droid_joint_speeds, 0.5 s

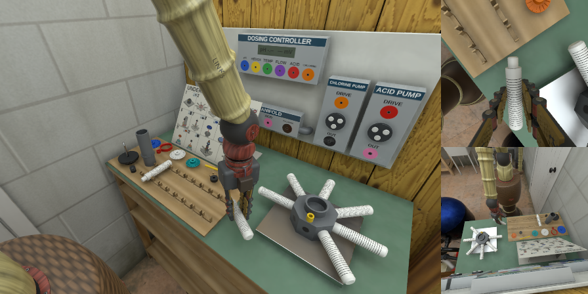R joints 25 14 41 99 1 25 108, 472 -202 88, 1 0 -100, 73 -69 0, 26. Torso joints 282. Base. Camera 112 -348 571, 73 39 -56, 45 -89 -3

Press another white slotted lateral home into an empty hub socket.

[0.38, 0.16, -0.06, -0.19, -0.01, 0.11, 0.85, 0.86, 0.000, 0.000, 0.000, 0.000]
